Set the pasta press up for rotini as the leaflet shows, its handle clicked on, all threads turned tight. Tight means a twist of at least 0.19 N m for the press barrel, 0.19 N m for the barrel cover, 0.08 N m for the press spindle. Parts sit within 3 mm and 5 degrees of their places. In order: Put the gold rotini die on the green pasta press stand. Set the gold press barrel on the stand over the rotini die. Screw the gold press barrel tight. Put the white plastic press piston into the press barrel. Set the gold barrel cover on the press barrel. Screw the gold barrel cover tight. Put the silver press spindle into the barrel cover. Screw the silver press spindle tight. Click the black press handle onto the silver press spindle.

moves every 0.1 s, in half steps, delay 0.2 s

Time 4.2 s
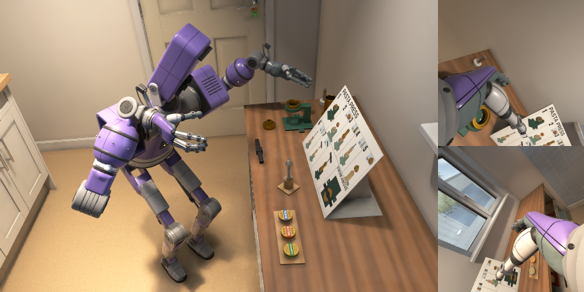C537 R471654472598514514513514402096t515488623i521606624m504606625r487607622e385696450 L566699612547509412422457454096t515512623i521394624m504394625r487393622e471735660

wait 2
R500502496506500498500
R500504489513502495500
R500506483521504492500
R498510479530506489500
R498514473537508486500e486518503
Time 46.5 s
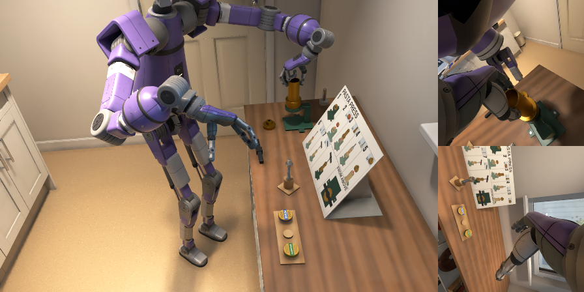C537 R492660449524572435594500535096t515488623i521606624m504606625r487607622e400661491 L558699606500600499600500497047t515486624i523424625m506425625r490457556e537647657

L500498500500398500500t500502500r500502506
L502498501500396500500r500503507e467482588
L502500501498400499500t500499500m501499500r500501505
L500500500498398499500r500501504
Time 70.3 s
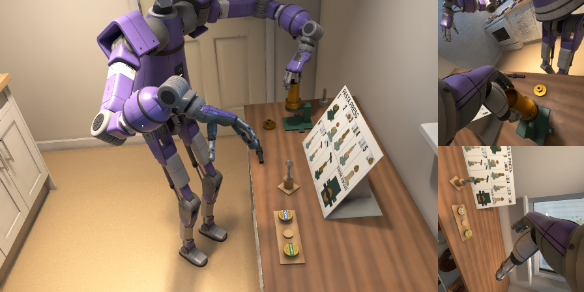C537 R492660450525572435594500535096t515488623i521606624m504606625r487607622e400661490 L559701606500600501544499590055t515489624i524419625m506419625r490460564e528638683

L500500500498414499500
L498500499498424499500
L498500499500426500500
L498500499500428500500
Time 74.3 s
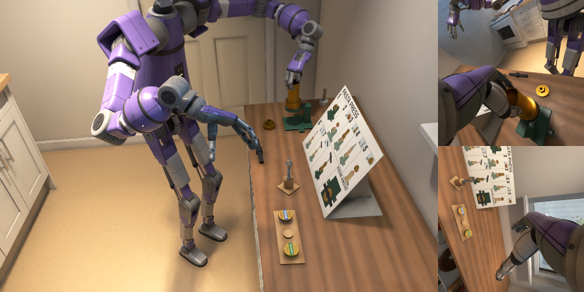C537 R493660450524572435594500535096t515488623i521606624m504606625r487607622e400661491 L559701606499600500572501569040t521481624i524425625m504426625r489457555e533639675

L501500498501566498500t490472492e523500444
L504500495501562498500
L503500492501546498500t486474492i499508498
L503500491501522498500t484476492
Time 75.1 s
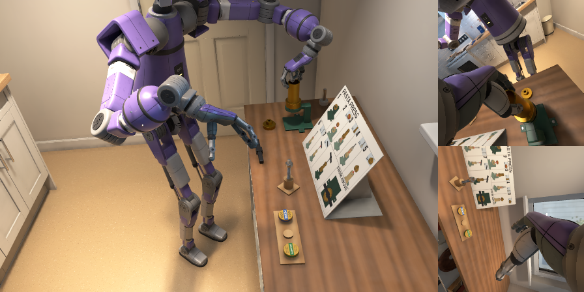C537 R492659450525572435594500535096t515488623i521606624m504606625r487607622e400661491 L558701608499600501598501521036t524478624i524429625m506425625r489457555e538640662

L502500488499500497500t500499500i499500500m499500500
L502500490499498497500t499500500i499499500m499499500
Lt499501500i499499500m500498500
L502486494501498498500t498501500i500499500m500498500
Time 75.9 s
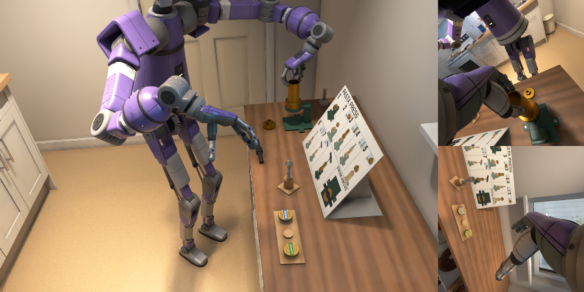C537 R492660449524572435594500535096t515488623i521606624m504606625r487607622e400661491 L559693606500600499597500524051t522486625i524421625m506419625r489459558e538638663

L547484522488474493500t496501500i500499500r501501506
L555498525484470490500t499499500
L555500525485470490500r500501504
L555502525485468490500t499500500
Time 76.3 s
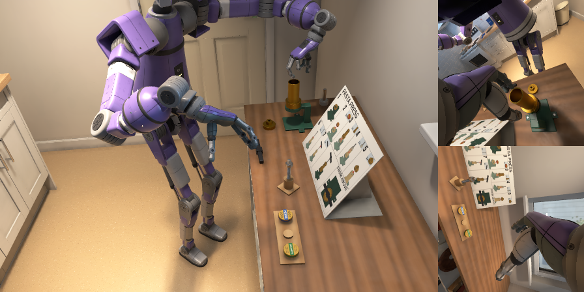C537 R492660450524572435594500535096t515488623i521606624m504606625r487607622e400661491 L568689610505600492592498539055t516488625i524418625m506419625r490460564e536636668

L552506526485468490500t499500500e490494526
L547510528485470490500
L542514530485470488500
L535522532488468487500
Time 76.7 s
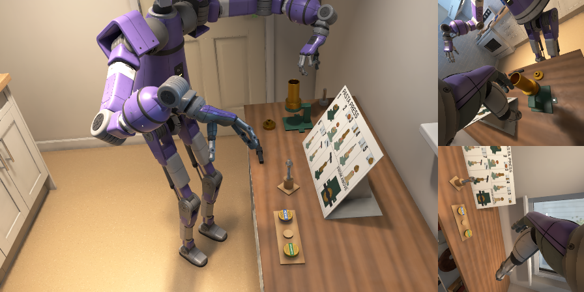C537 R492660450525572435594500535096t515488623i521606624m504606625r487607622e400661491 L580690615515597482580498560054t515488625i524419625m506419625r490460566e534636674

L530526534488468487500
L523530536488470485500
L518534539491470484500
L513540539491470484500
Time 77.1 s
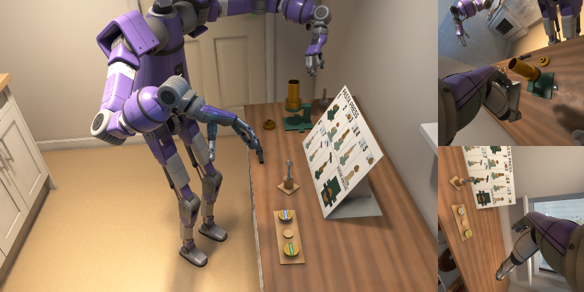C537 R492660450525572435594500535096t515488623i521606624m504606625r487607622e400661491 L588696624532593479561497579054t515488624i524419625m506419625r490460566e528637683

L513544541491468484500
L511546540491468484500
L511546540491470484500
L511544540491470484500
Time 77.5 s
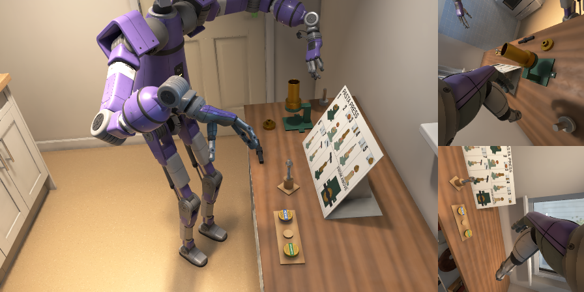C537 R492660450525572435594500535096t515488623i521606624m504606625r487607622e400661491 L591706633547587483540497592054t515488624i524419625m506419625r490460566e521636692

L511542538491470484500
L509538533495474485500
L506528524497482490500
L506522517496486492500
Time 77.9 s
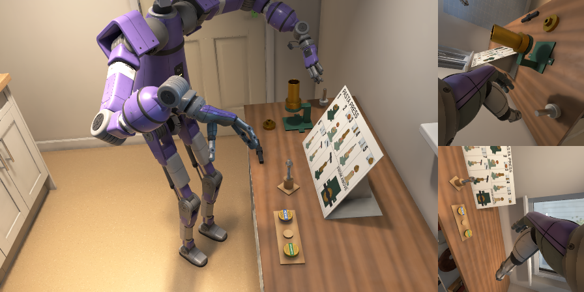C537 R492660450525572435594500535096t515488623i521606624m504606625r487607622e400661491 L594714641559580490520498598054t515488625i524419625m506419625r490460566e517635697

L507522515496486492500
L508526514498490493500
L510530508500494496500
L509530503
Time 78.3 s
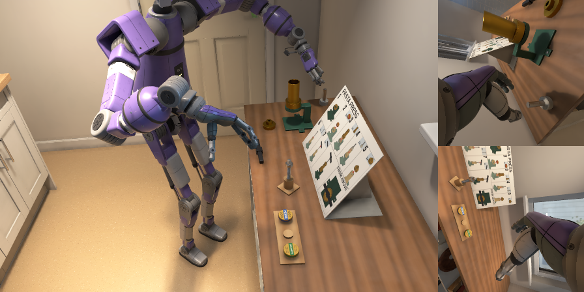C537 R492660450524572435594500535096t515488623i521606624m504606625r487607622e400661491 L595720644564577493511499599054t515488624i524419625m506419625r490460566e516637697

L506518500
L503506499498500499500
hold
Le495508502
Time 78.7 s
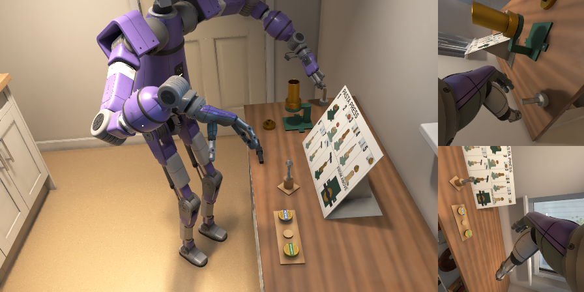C537 R492660450524572435594500535096t515488623i521606624m504606625r487607622e400661491 L597723644564577493510500599054t515488624i524419625m506419625r490460566e516641696

hold
hold
hold
hold
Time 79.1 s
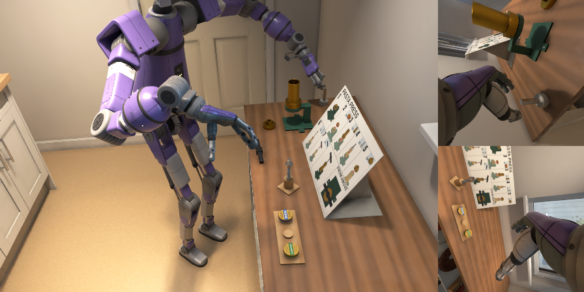C537 R492660450524572435594500535096t515488623i521606624m504606625r487607622e400661491 L597723644564577493510500599054t515488624i524419625m506419625r490460566e516642696

L504514500502500501500t500496500i500505500m500505500
L511528498t500490500i500510500m500510500
L514532497t500496500i500502500m500502500e502542484
L513532499t501487498i499505499m500505498r500499498e499544485
L510532502t500498500i500504500m500504500r500500501e499538485
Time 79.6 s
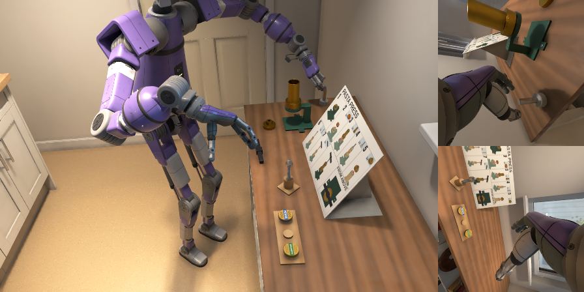C537 R492660450524572435594500535096t515488623i521606624m504606625r487607622e400661491 L598727644564577494510500599042t515482625i524425625m506425625r490460566e517648693

L509524499t500497500r500500501e501530485
L506512500t500501500i500499500m500499500
Lt501488498i499505499m500505499r500500498
L500500500t500499500i500502500m500501500r500500499
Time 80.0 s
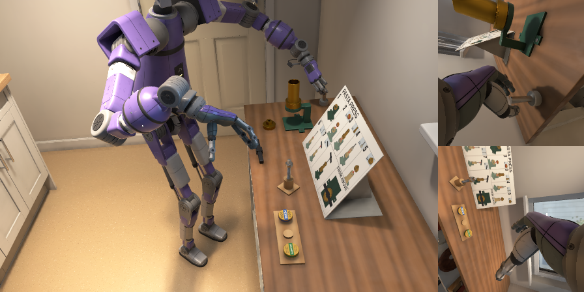C537 R492660450525572435594500535096t515488623i521606624m504606625r487607622e400661490 L600733644564577494510500599033t515477624i524429625m506429625r490460566e517654691

Lt500494499i500504500m500504500
Lt499502501i500500501m500501501r500500501
Lt499499501i500504500m500504500
Lt500499501i500504500m501504500
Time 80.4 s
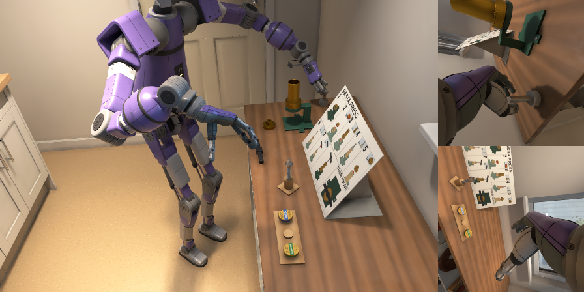C537 R492660450524572435594500535096t515488623i521606624m504606625r487607622e400661490 L600733644564577494510500599025t516472623i523432625m506432625r490460565e517654691

Lt500497500i500505500m501505500
Lt500496500i500504500m500504500
Lt500496500i500505500m500505500
Lt500496500i500505500m500505500
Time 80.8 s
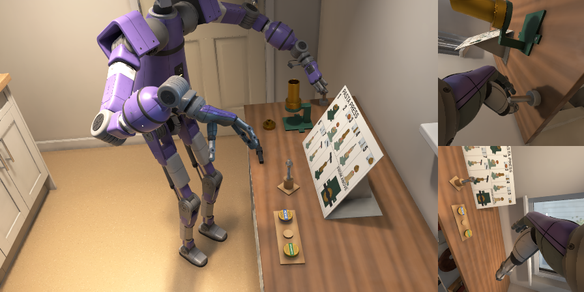C537 R492660450524572435594500535096t515488623i521606624m504606625r487607622e400661490 L600733644564577494510500599019t515470624i523436625m507437625r490460566e517654691

Lt500496500i500505500m500505500
Lt500501500i500505500m499500500
Lt500496499i500501499m500502499
Lt501490497i499503499m500504498r500500498
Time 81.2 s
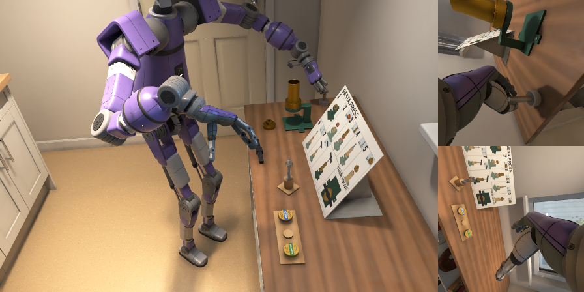C537 R492660450524572435594500535096t515488623i521606624m504606625r487607622e400661490 L600733644564577494510500599012t515468625i524441626m507441626r490460566e517654691

Lt501488496i499503498m500505498r500500497
hold
Lt501490497i499505498m499506498r500500497
Lr500500497
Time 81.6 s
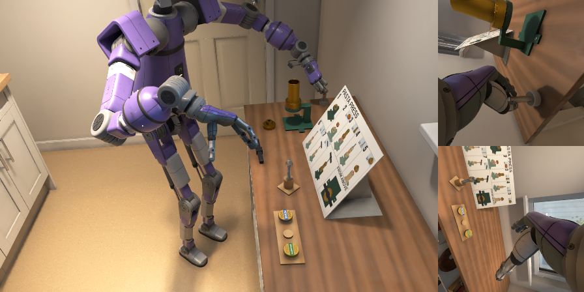C537 R492660450524572435594500535096t515488623i521606624m504606625r487607622e400661490 L600733644564577494510500599010t515466624i523441625m506441625r490460564e517654691

hold
Lr500500497
L500496500
L500478500r500499497
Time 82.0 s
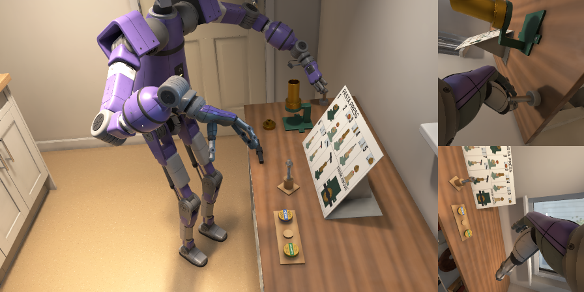C537 R492660450524572435594500535096t515488623i521606624m504606625r487607622e400661490 L600733644564577494510500599010t515466624i523442625m506441626r490460560e517654690

L498456499
L490436492500508500500e491464524
L480426484500520500500r500499499
L470424478500530500500t500488496i499506498m500506497
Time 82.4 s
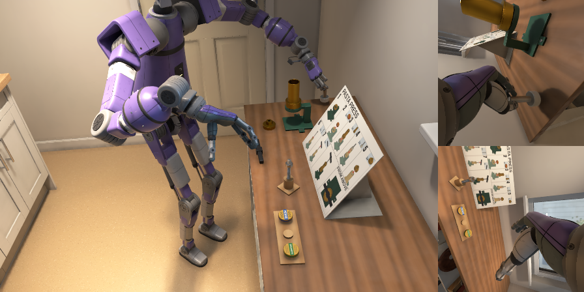C537 R492660450524572435594500535096t515488623i521606624m504606625r487607622e400661490 L600724643564577492513500599010t516466624i523442625m506441626r490459557e516649694

L464430472499534502500t500487496m500507497r500499499
L461432466497536501500t501486496i499507498r500499499
L461432466497538501500
L461430468498538499500
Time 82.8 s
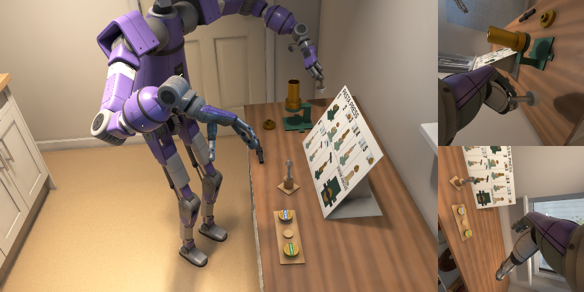C537 R492660450524572435594500535096t515488623i521606624m504606625r487607622e400661491 L592709636560577477536500593009t515466624i523442625m506442625r490458556e515639698

L461430468500538500500i499506498
L462432469499538502500
L463430467499540502500
L463432467499538502500
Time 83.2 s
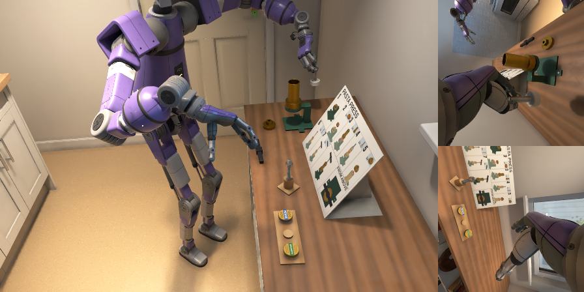C537 R492660450524572435594500535096t515488623i521606624m504606625r487607622e400661490 L582691628549577459564500576009t515466624i524442625m506441626r490457556e515633699

L461432466497538501500
L461434466498538499500
L460434464500538500500
L457450461499536502500e522522474
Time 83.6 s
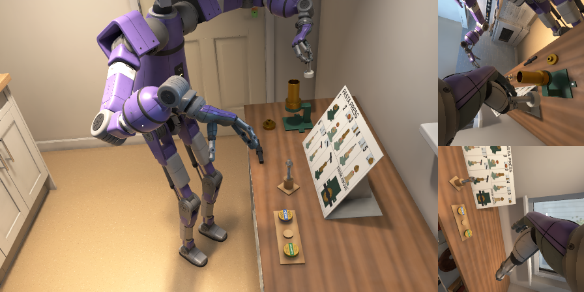C537 R492660450524572435594500535096t515488623i521606624m504606625r487607622e400661490 L573678621536577447582501557009t516466624i524442625m506441626r490457556e517635697

L453466455499538502500e524524470
L449488453499536502500
L451508454499532502500
L470524472500518500500
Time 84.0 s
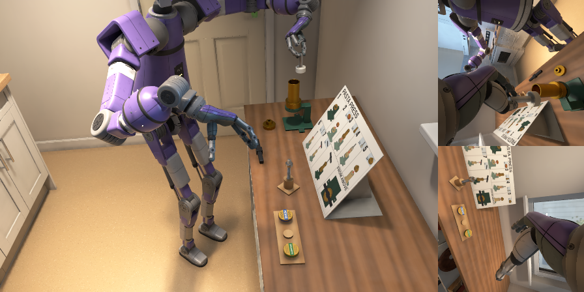C537 R492660450524572435594500535096t515488623i521606624m504606625r487607622e400661490 L563671611520577439595501533009t516466624i524442625m506441626r490457556e522640691

L489532490
L497524501
hold
L500500500
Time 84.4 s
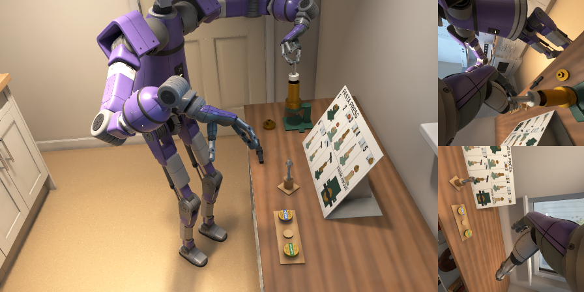C537 R492660450524572435594500535096t515488623i521606624m504606625r487607622e400661490 L558676608515577438597501525009t516466624i524442625m506441626r490457556e523644689

hold
hold
hold
L502504501
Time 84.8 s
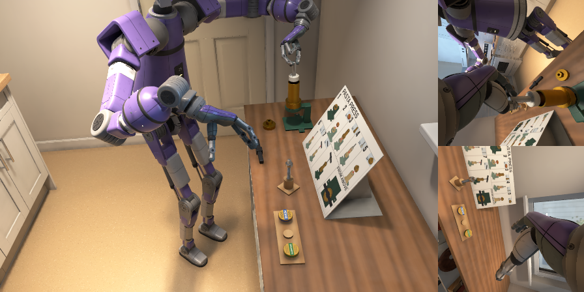C537 R492660450524572435594500535096t515488623i521606624m504606625r487607622e400661490 L558676607515577438597501525009t516466624i524442625m506441626r490457556e523644689

L502508501503502499500
L500508500504502500500
L501506498504500500500
L501512498
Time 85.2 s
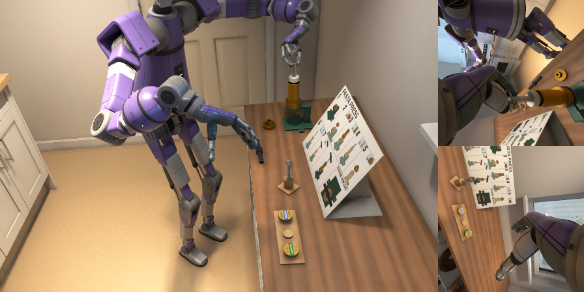C537 R492660450524572435594500535096t515488623i521606624m504606625r487607622e400661490 L559678608515578439597501524009t516466624i524442625m506441626r490457556e523644688

L500518500
L500530500
L500542500t500487496m500508496
L500546500
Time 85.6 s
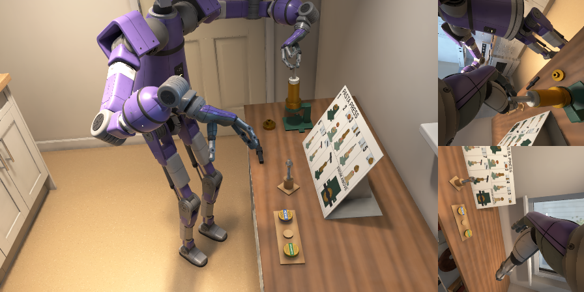C537 R492660450524572435594500535096t515488623i521606624m504606625r487607622e400661490 L559682607515578440597500524009t516466624i524442625m506441626r490457556e523646687

L500544500
L499542502
L500534500
L500518500
